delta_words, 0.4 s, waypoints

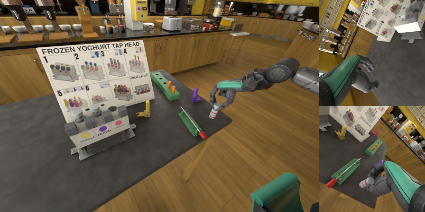R 257 316 381, 0 100 1, -54 -1 84, 17, tips 15 30 124, 24 61 125, 5 61 125, -9 41 59, -21 40 54. L -461 210 82, -26 96 1, 5 2 -100, 38, tips 15 -20 124, 24 -73 125, 6 -73 126, -10 -40 66, -21 -39 59. Base. Head -22 33. Camera 427, 4 66 75, 100 -6 0

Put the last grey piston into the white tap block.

R left 89 up 45 near 14 tipaway 0 close 15t502524491i498488496m500488495r499502497l499501497 L right 0t500501500i500500500m500500500r500500500l500500499 B500500500
